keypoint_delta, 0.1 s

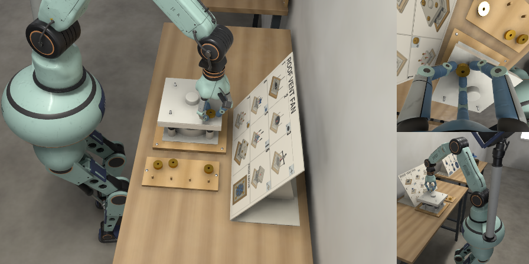R 50 937 863, -1 100 -1, -99 -1 12, 29, tips 0 -22 147, 20 12 147, -20 11 147. Base. Camera 1071, 1 77 64, 100 -1 0

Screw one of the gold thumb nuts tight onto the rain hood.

R500500500501500524498500476t500498500i501500500m500500500 B500500500
